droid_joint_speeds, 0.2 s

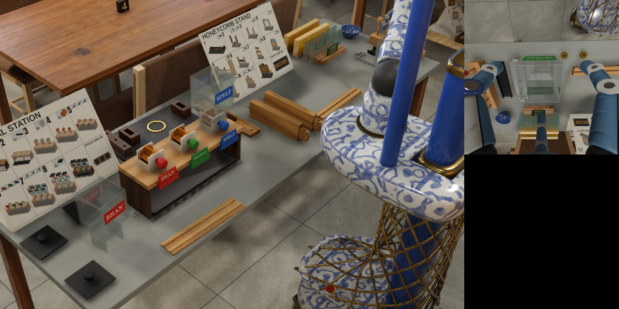R joints 66 54 4 54 -4 72 -122, 329 -551 243, -1 -1 -100, 51 86 -1, 132, tips 0 -74 146, 64 37 147, -65 37 147. Torso joints 586. Base. Camera -683 1492 1342, 54 -57 -62, -72 -69 1

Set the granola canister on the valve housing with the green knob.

[-0.06, 0.26, 0.01, -0.21, -0.01, -0.05, 0.02, 0.07, 0.000, 0.000, 0.000, 0.000, 0.000, 0.000, 0.000, 0.000, 0.000, 0.000, 0.000, 0.000, 0.00]
